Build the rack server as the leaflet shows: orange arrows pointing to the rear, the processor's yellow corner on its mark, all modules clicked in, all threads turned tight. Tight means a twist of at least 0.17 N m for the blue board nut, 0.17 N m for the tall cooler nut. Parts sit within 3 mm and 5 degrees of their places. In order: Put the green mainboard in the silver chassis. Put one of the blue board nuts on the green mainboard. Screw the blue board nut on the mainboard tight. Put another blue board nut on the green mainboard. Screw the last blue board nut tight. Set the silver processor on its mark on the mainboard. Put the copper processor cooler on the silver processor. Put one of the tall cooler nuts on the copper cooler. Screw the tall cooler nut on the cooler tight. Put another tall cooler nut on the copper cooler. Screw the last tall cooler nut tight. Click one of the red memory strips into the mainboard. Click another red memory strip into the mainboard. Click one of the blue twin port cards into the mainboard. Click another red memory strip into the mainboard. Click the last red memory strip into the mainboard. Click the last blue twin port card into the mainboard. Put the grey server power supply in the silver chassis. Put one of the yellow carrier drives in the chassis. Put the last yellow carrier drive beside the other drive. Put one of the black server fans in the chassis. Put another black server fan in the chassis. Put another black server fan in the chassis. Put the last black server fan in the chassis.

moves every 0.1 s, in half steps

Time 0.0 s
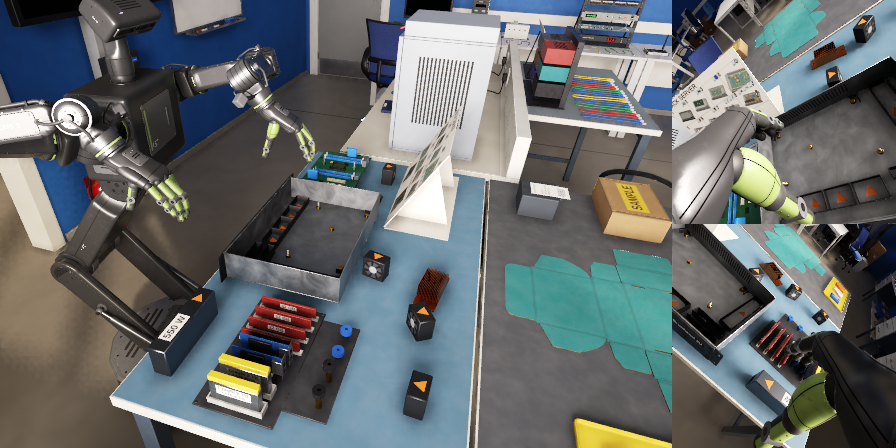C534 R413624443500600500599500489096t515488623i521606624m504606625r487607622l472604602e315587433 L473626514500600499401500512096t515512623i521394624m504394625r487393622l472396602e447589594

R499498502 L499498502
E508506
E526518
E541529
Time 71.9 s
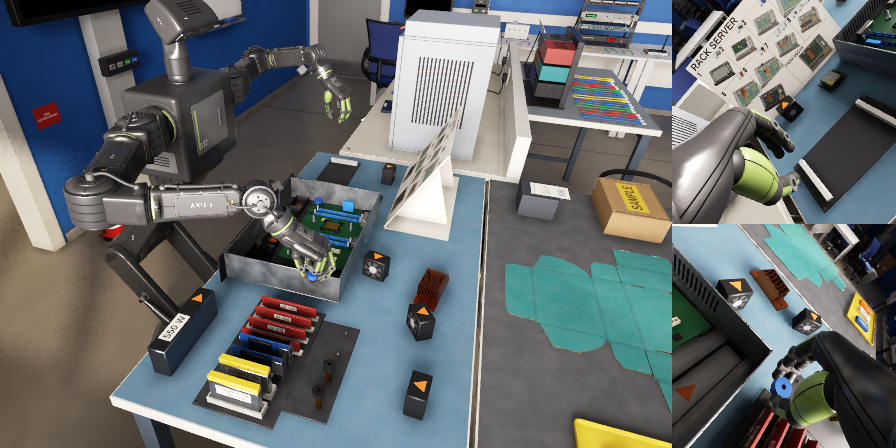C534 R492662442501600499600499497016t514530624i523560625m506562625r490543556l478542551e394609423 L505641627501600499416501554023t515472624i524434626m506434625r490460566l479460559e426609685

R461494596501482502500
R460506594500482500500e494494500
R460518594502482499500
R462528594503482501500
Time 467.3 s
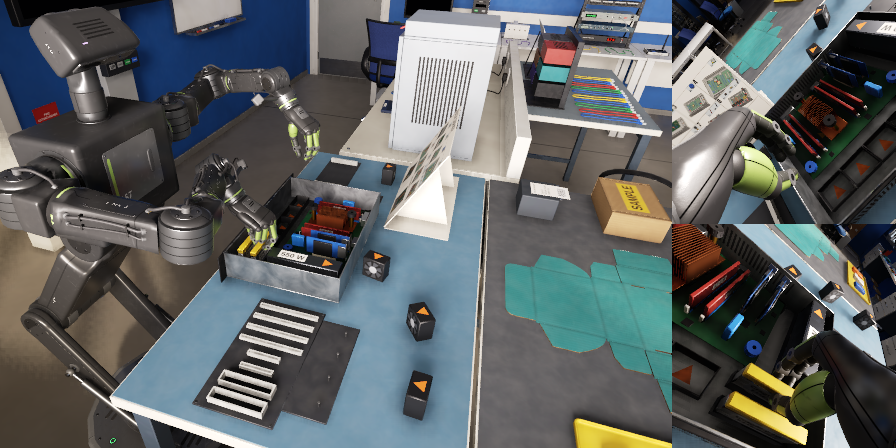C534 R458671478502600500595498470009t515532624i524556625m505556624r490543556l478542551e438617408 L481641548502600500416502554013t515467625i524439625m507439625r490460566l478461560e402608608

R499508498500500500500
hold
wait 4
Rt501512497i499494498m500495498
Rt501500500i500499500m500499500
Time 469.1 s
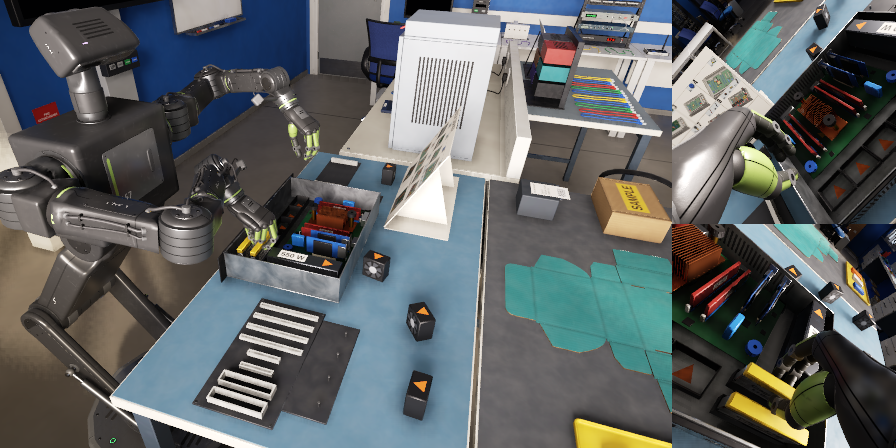C534 R458671478502600500595498470016t515529624i524562625m505557623r490543556l478542551e438617409 L481641549502600500416502554013t515467625i524439625m507439625r490460566l478461560e402608608

R503486495t500493501m500512503
R503476495t500492501
R501468496m500510502
R499462498t500501500m500502501
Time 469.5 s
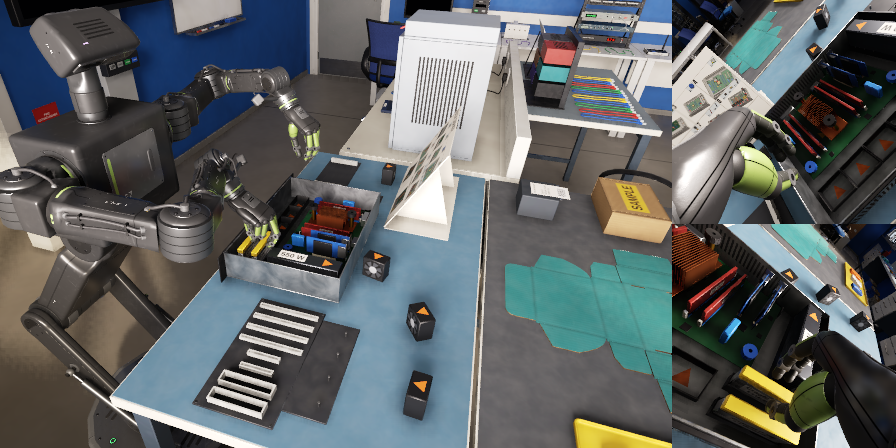C534 R458667477502600500595498470028t515522625i524562625m505569626r490543556l478542551e438615408 L481641548502600500416502554013t515467625i524439625m507439625r490460566l478461560e403608608

R497464499t500505500i500503500m500496499r500499502l500499501
R497472499t500506500m501495499r500498506l501498505
R497482499t500505500m501497499r500499505l500498504
Rr500499503l501498504
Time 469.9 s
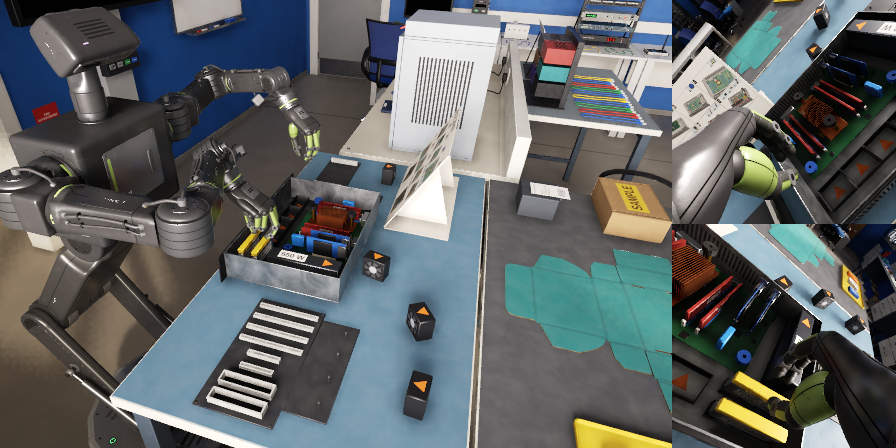C534 R458661477501600500595499470022t515527625i524565625m506565625r490541560l478540554e438612408 L481641548502600500416502554013t515467625i524439625m507439625r490460566l478461560e403608608

Rr500498504l501499504
Rl501499504
Rl500501503
Rr500500502l500500502
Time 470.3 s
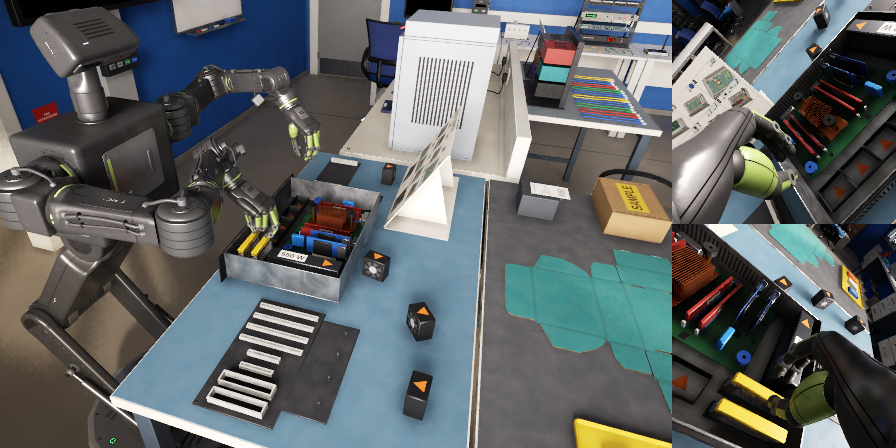C534 R458661477501600500595499470021t515528625i524565625m506565625r490539564l479539559e438612408 L481641548502600500416502554013t515467625i524439625m507439625r490460566l478461560e402608608

hold
Rr500501501 B503506500
Rr500501501 B509517500
B515529500
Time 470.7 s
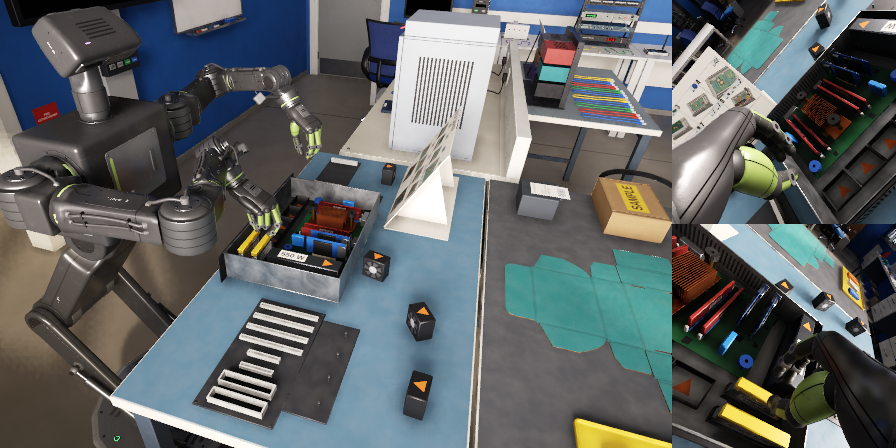C534 R461660480502600500595498470021t515528625i524565625m506565625r490540566l479539560e441612411 L483640551502600500416502554013t515467625i524439625m507439625r490460566l478461560e405608610

B519539501
B522546501
R503500503500500500500 B524549501
B524548500
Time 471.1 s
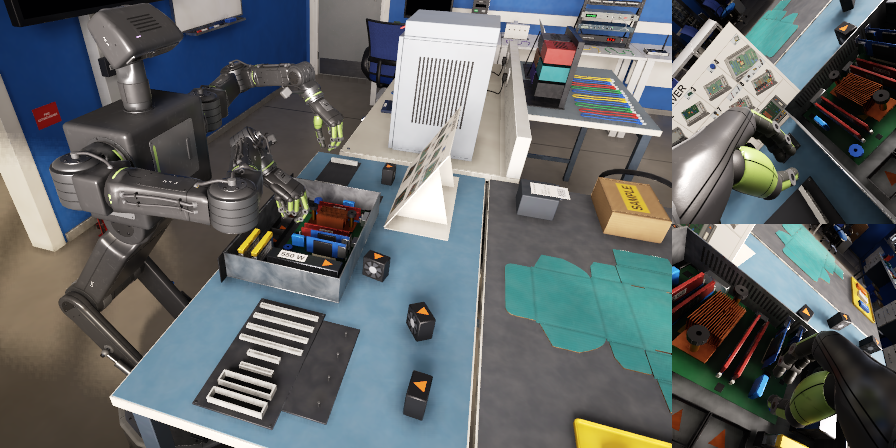C534 R478661498501600500595499470021t515528625i524565625m506565625r490540566l479539560e456612426 L500641569501600499416502554013t515467625i524439625m507439625r490460566l478461560e419608626

B523545500
B519539500
B515529501
B509518501
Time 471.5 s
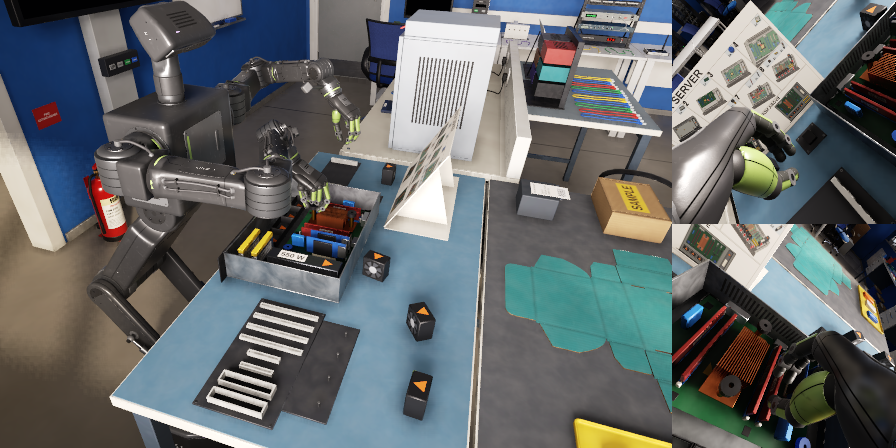C534 R490661511501600500596499470021t515528625i524565625m506565625r490540566l479539560e469612439 L513641582501600499416501554013t515467625i524439625m507439625r490460566l478461560e433608640

hold
hold
hold
hold
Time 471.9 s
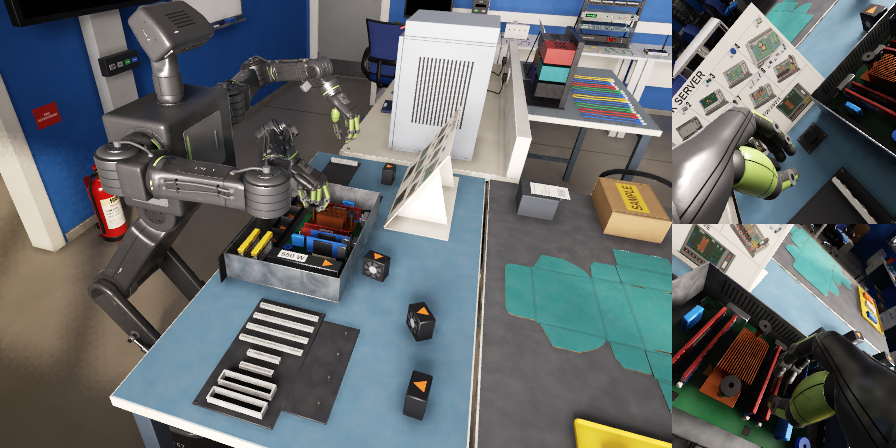C534 R489660510502600501595498470021t515528625i524565625m506565625r490540566l479539560e470612441 L511640581502600500416502554013t515467625i524439625m507439625r490460566l478461560e433608641

hold
hold
hold
hold
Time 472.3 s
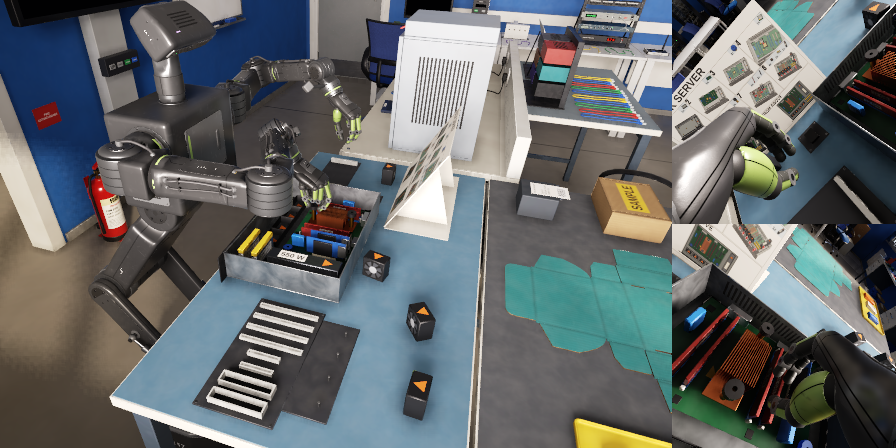C534 R490661511502600500596499470021t515528625i524565625m506565625r490540566l479539560e470612441 L513641582501600499416501553013t515467625i524439625m507439625r490460566l478461560e433608641

hold
hold
R507498487500498500500t500493500i500507500m500508500e499482490
R517498474499494498500t500485500i500515500m500516500e494468473
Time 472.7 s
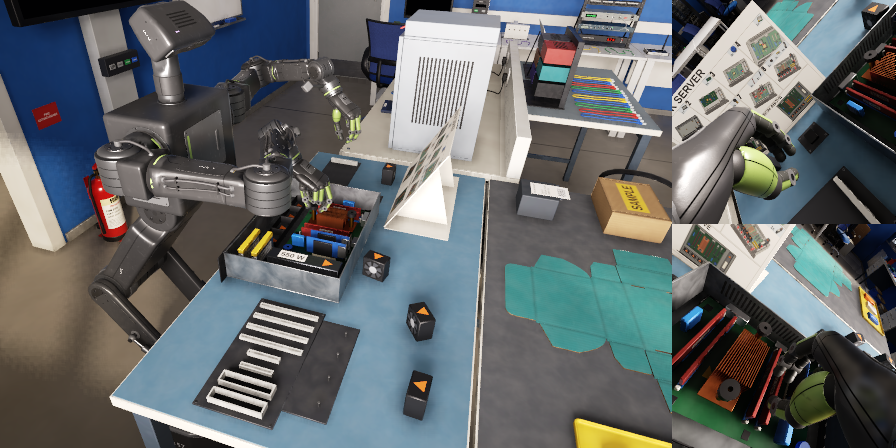C534 R491661509502600500596498472028t515525625i524568625m506568625r490540566l479539560e470611440 L512641582502600500416502554013t515467625i524439625m507439625r490460566l478461560e434608641

R531498453499490496500e486470448
R544500432499488496500
R552500417499486496500e468506411
R558498411500484494500e459512410 Le498498501
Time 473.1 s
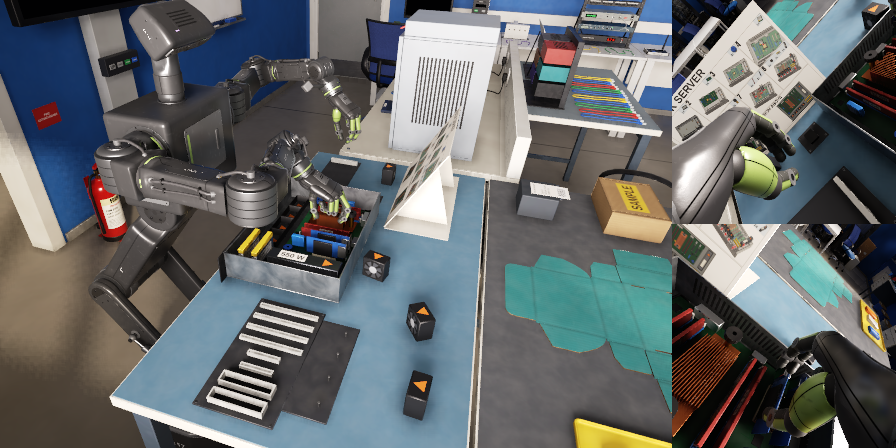C534 R502661494505600499598495481051t515514625i524580625m506580625r490540566l479539560e465608425 L512640582502600500416502554013t515467625i524439625m507439625r490460566l478461560e433608641

R562500410500482494500e456508417
R562500410498482494500e454506426
R560496410500482494500e453498435
R558502411500484494500
